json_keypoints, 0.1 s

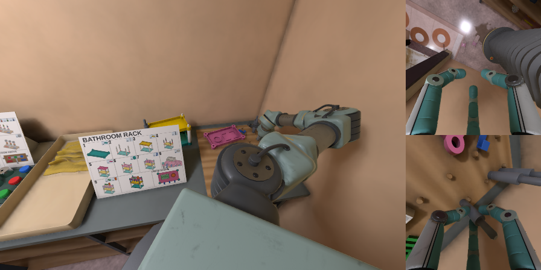R -35 -820 73, -5 -50 -87, -52 -72 45, 20, tips 0 -16 147, 17 10 146, -16 9 147. L 299 324 361, 0 0 -100, 0 -100 0, 34, tips 0 25 146, 21 -12 147, -21 -12 147. Base. Head -67 43. Camera 54 -77 679, 29 -68 -68, -92 -39 0
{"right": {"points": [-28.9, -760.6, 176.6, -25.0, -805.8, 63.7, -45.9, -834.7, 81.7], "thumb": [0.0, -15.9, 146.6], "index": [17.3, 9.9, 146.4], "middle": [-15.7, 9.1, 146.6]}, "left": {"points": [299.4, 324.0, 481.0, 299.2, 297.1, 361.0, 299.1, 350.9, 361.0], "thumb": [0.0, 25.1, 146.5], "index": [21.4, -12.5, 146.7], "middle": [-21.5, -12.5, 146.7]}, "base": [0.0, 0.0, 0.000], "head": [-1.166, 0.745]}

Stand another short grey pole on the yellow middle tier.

{"right": {"points": [-29.2, -760.8, 180.1, -29.6, -812.0, 71.0, -41.9, -829.0, 81.5], "thumb": [0.0, -3.3, 140.0], "index": [1.3, 0.9, 137.9], "middle": [0.8, -0.6, 137.1]}, "left": {"points": [299.5, 323.9, 481.0, 299.2, 297.0, 361.0, 299.1, 350.8, 361.0], "thumb": [0.0, 24.7, 146.6], "index": [21.8, -12.2, 147.1], "middle": [-21.8, -12.2, 147.1]}, "base": [0.1, -0.2, 0.000]}
